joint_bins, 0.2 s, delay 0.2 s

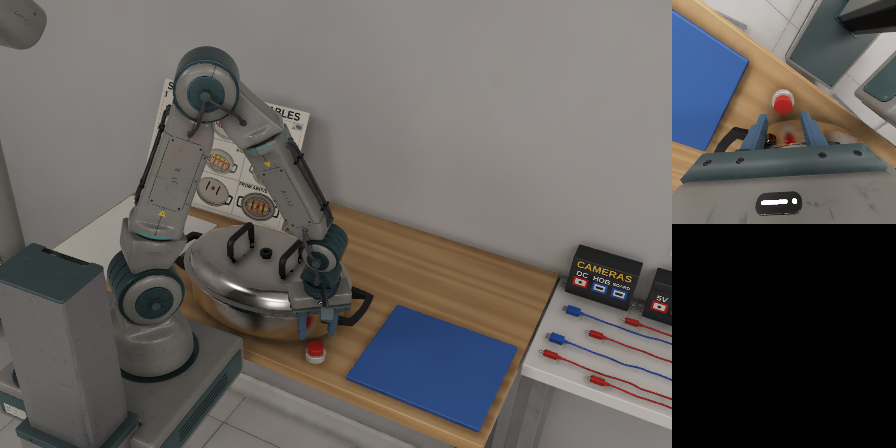R joints 40 14 -21 140 26 30 -120, 244 -247 72, 10 9 -99, -59 80 1, 47. Torso joints 560. Base. Camera -764 -697 1067, 77 32 -56, 41 -91 4

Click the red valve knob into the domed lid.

132 134 133 130 131 119 115 108 128 128 128 128
